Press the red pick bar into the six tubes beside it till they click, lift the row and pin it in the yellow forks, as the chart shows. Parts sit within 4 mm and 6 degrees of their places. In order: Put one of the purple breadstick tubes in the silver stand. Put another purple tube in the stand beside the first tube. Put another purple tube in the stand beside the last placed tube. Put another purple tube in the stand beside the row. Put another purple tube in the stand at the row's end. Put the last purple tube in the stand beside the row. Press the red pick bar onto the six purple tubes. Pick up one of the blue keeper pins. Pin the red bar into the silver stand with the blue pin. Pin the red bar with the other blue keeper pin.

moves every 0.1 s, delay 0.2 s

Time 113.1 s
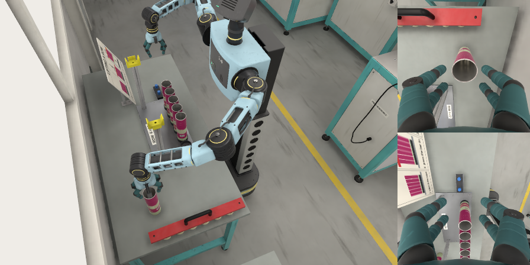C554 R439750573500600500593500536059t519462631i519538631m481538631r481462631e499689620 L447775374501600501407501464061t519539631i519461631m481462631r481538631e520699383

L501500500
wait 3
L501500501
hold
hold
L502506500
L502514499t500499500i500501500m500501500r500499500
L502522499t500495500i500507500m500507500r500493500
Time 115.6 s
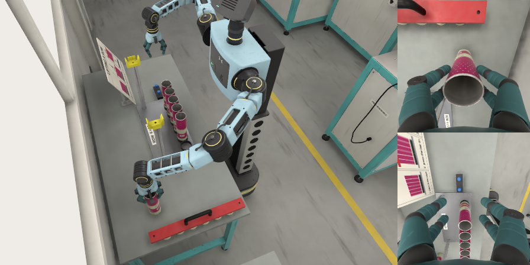C554 R439750573500600500593500536059t519462631i519538631m481538631r481462631e499689620 L447789374500600500407500464044t519530631i519470631m481470631r481530631e517706385

L502489500t500478493i500533487m500532488r500467487
L502477501t500481494i500530489m500529489r500471489
L505466506t499483496i500527491m500526491r500474491
L509461513t499485496i500525492m500524492r500476492e513477490
Re499499500 L518467526t499486497i500523493m500522493r500478493
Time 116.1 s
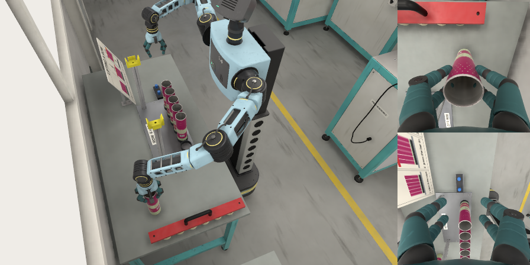C554 R439750573500600500593500536059t519462631i519538631m481538631r481462631e499689620 L447786373500600500407500464038t519527630i519473631m481473631r481527631e518704385

L526477537i500522493m500521493r500479493
L533489547t500487497m500521494r500480494
L535494552i500521494m500520494
L537498555r500480494e519494492
L538499556e516495493
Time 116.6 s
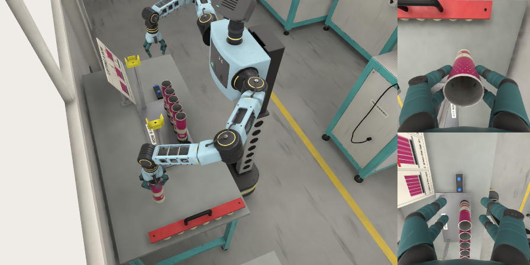C554 R439750573500600500593500536059t519462631i519538631m481538631r481462631e499689620 L454774385499600499407499464039t519527630i519472631m481473631r481527631e528697379

L538500556e512497495
L538500556e508499496
L537500556e503500498
L537499557e498501500
L533499558e489502503
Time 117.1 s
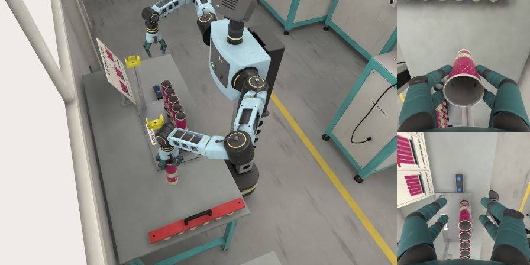C554 R439750573500600500593500536059t519462631i519538631m481538631r481462631e499689620 L469774408499600499407499464039t519527630i519472631m481473631r481527631e535695376

L528499561e478501508
L519500563t499488497i500520494m500519494r500481494e465500513
L512500565
L506500566
L503500565
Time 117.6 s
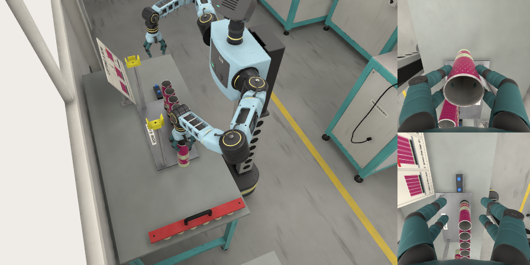C554 R439750573500600500593500536059t519462631i519538631m481538631r481462631e499689620 L482773436500600499407499463039t519528630i519472631m481473631r481527631e525696380

L502501559
L502503550
L502508534
L502512519
L502511507t500487497i501521494m501520494r501480494
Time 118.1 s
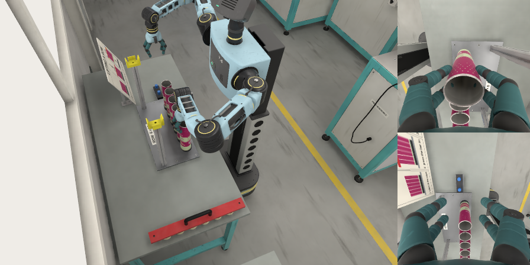C554 R439750573500600500593500536059t519462631i519538631m481538631r481462631e499689620 L483774460500600499407500464039t519528630i519472631m481473631r481527631e509698391

hold
hold
hold
L501499500
L501500500
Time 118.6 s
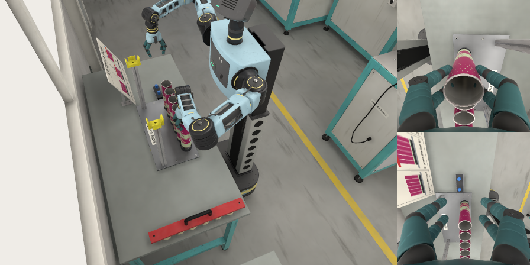C554 R439750573500600500593500536059t519462631i519538631m481538631r481462631e499689620 L483777464500600500407500464039t519527630i519472631m481473631r481527631e505701395

L500505500
L500511500
L500517500
L501519500
L501518499e498506503
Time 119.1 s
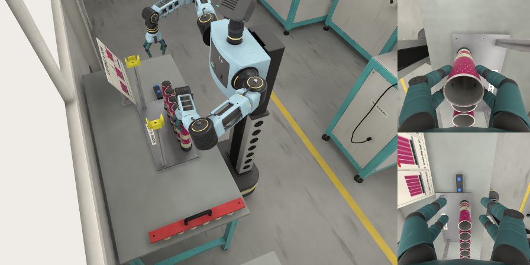C554 R439750573500600500593500536059t519462631i519538631m481538631r481462631e499689620 L482780465500600500407500464039t519527630i519472631m481473631r481527631e505702395

L502514499t499491498i501516496m501515496r501485496
L501510500t500497499i500505499m500505499r500495499
Lt500501500i500499500m500499500r500501500
L501492500t500503500i500497500m500497500r500503500
L502479499t500505500i500495500m500495500r500505500
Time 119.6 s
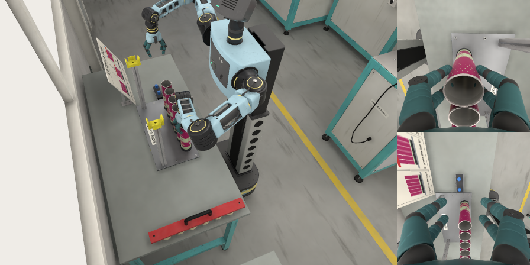C554 R439750573500600500593500536059t519462631i519538631m481538631r481462631e499689620 L482786465500600500407500464041t519528630i519471631m481472631r481528631e504705396

L502464496t500510500i500490500m500490500r500510500
L503458492500501500500t499501500i500499500m500499500r500501500
L504463483500506500500t499491499i500514498m500513498r500487498
L505474473500512500500t500495500i500505500m500505500r500495500
L507486460500518500500t500496500i500504500m500504500r500496500
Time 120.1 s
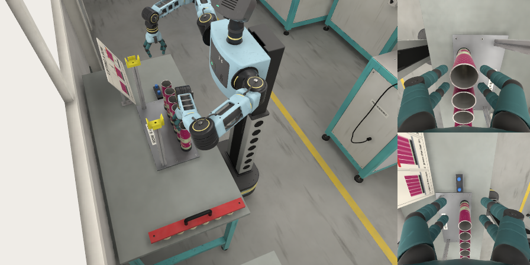C554 R439750573500600500593500536059t519462631i519538631m481538631r481462631e499689620 L483775463500600500407500464054t519535631i519465631m481466631r481535631e506700394

L509494451500521500500t500493499i500510498m500510498r500489498
L511498445500522500500t500500501i500501500m500500501r500500501e549492470
L511499443500523500500t500495499i500509498m500509498r500491498e553493473
L511498443499523500500t500503501i500495501m500495501r500505501e554495477
L511498444499523500500e555498481
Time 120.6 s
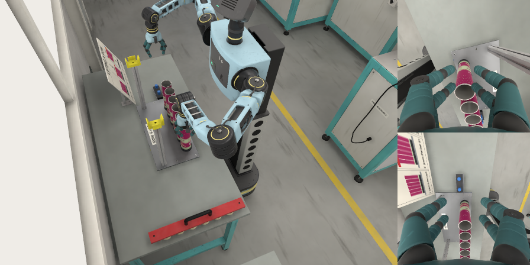C554 R439750573500600500593500536059t519462631i519538631m481538631r481462631e499689620 L486770445499600501400499491033t518526630i519477630m481477630r481523630e521695382

L510498444499523499500r500506501
L510499444499523499500
L510500444499523500500
L511501444499522500500
L511503444499522500500
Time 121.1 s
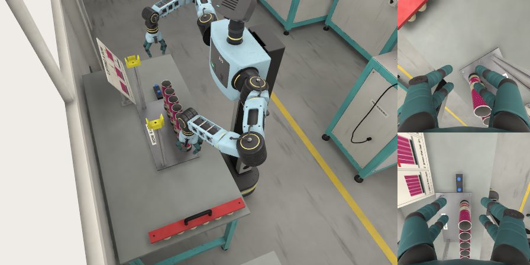C554 R439750573500600500593500536059t519462631i519538631m481538631r481462631e499689620 L490769421500600501403500525039t519528631i519473631m481473631r481527631e545694374

L510505445499523500500
L510508446499523500500
L509512447499523500500
L510515448499523500500
L510518449499523500500
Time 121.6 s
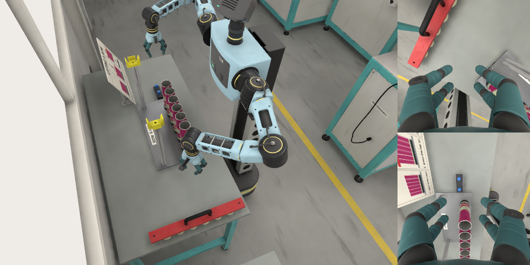C554 R439750573500600500593500536059t519462631i519538631m481538631r481462631e499689620 L494771398500600501417499556039t519528631i519472631m481472631r481528631e563696374

L509521450499523500500
L509524450499523500500
L509525451500523500500
L509526452499523500500
L508527458499520501500
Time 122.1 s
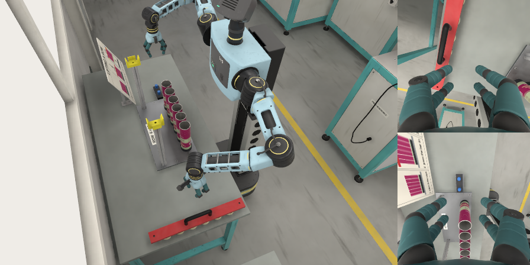C554 R439750572500600500593500536059t519462631i519538631m481538631r481462631e499689620 L498780376501600501440499580039t519528631i519472631m481472631r481528631e569698375

L507528465499517501500
L504527478499511501500
L502524489e487500497
L501516497
hold
